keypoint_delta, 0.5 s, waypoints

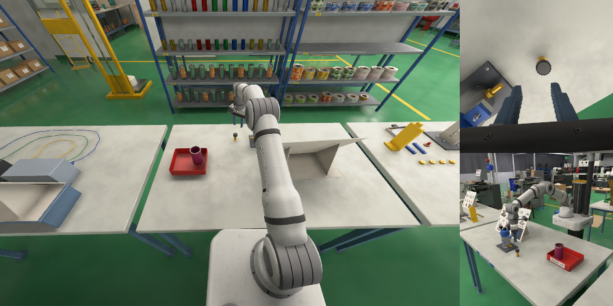R 54 604 775, 0 100 0, -86 0 51, 39. Base. Head 0 49. Camera 1604, 0 75 66, 100 0 0

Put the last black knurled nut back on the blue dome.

R484558501506500526490500473 B500500500
